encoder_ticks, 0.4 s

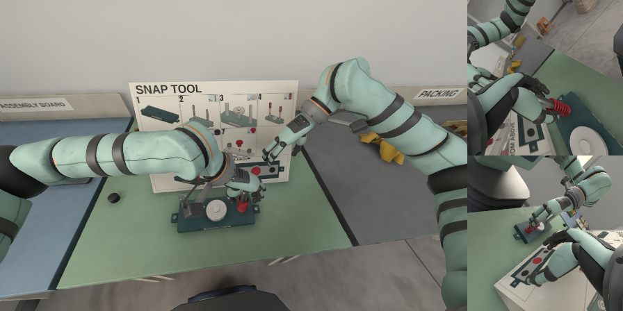R joints 68 69 -30 108 150 -105 -16, 463 -192 932, 0 0 -100, -24 97 0, 67, tips 12 -1 104, 18 79 106, 4 79 105. L joints 92 38 -64 119 100 -71 28, 382 -79 887, 2 -3 -100, 3 100 -3, 39, tips 12 -13 104, 18 -65 105, 3 -65 106. Torso joints 139. Base. Camera 221 -15 1242, 64 -13 -76, -15 -99 4
2818,2831,1703,3276,3750,850,1868,67,12,-1,104,18,79,106,4,79,105,3097,2485,1325,3407,3184,1246,2368,39,12,-13,104,18,-65,105,3,-65,106,139,0,0,2048

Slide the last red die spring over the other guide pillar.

2818,2831,1703,3277,3750,851,1868,67,12,-1,104,18,79,105,4,79,105,3193,2531,1378,3388,3335,1207,2360,46,12,-10,104,17,-69,105,3,-69,105,140,0,0,2048
